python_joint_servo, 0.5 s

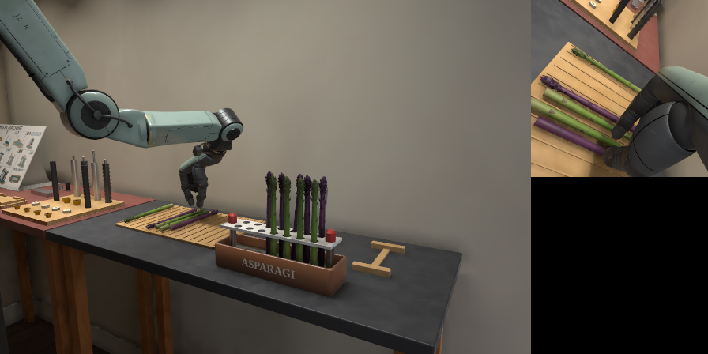R joints 55 25 66 -142 96 79, 478 -346 75, 5 -1 -100, 67 74 3, 3, tips 19 40 149, 21 73 151, 8 52 90, -13 49 80. Torso joints 771. Base. Camera -639 -500 354, 98 -5 -18, -5 -100 0
arm.servo_j([0.955, 0.440, 1.146, -2.470, 1.682, 1.383])
arm.gripper.move(0.003)
arm.move_thumb(0.019, 0.040, 0.149)
arm.move_index(0.021, 0.073, 0.151)
arm.move_middle(0.008, 0.052, 0.090)
arm.move_ring(-0.013, 0.049, 0.080)
torso.move(0.771)
base.move(0.000, 0.000, 0.000)

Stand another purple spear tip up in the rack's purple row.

arm.servo_j([0.941, 0.489, 1.035, -2.475, 1.676, 1.377])
arm.move_thumb(0.020, 0.040, 0.148)
arm.move_index(0.021, 0.073, 0.150)
arm.move_ring(-0.013, 0.048, 0.080)
